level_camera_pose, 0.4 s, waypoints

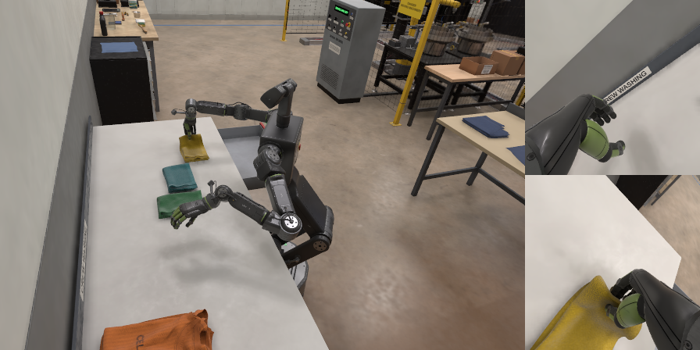R -365 1112 1912, 15 92 -35, -39 38 84, 7, tips 15 39 122, 20 61 125, 4 62 125, -13 58 122, -27 59 109. L -255 1041 1083, -39 91 -15, 84 42 33, 43, tips 15 -18 124, 21 -76 125, 4 -76 125, -12 -76 121, -28 -79 109. Base. Camera 2001, 5 58 81, 100 -8 0
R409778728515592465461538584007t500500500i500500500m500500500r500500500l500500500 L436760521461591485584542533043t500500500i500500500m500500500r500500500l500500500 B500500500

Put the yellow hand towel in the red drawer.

R411767723513595470462532587000t502515494i500488496m500494498r500499500l500499500 L436760521461591485584542533044i500501500r500501500l501500500
